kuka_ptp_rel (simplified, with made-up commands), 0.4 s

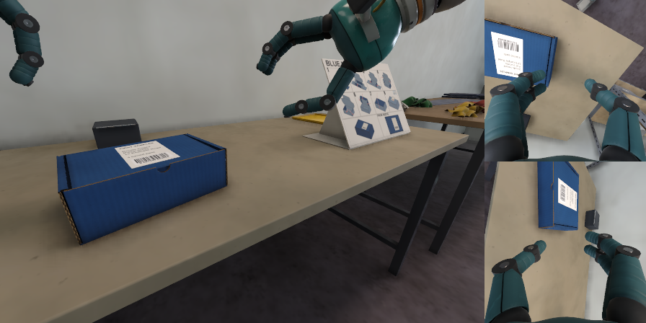R joints 152 65 -147 117 58 18 59, 513 -59 970, 28 78 -56, 41 43 80, 59, tips 0 -39 146, 12 38 147, -12 38 147. L joints 96 88 -52 123 106 -99 22, 406 272 989, 0 2 -100, -78 62 1, 60, tips 0 39 145, 12 -38 147, -12 -38 147. Torso joints 410. Base. Head 0 22. Camera 192 0 977, 93 0 -37, 0 -100 0

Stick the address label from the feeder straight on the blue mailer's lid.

END
